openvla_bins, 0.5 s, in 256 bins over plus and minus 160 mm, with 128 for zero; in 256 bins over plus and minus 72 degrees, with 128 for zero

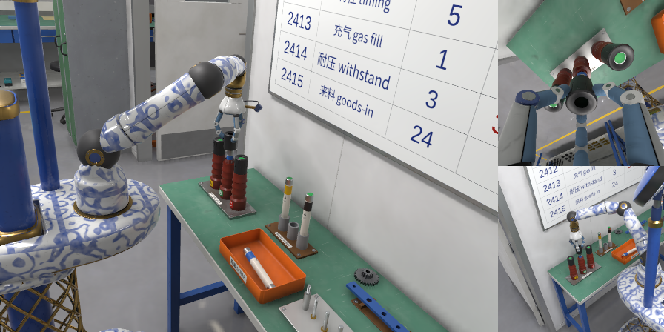R -65 -108 1541, -8 90 43, -61 30 -74, 39, tips 0 -27 145, 25 14 146, -24 15 145. Base. Camera 835, 8 -90 -43

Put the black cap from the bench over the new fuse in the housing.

126 149 138 128 127 128 44 128 128 128 127 129 128 128 128 128 128 128 128
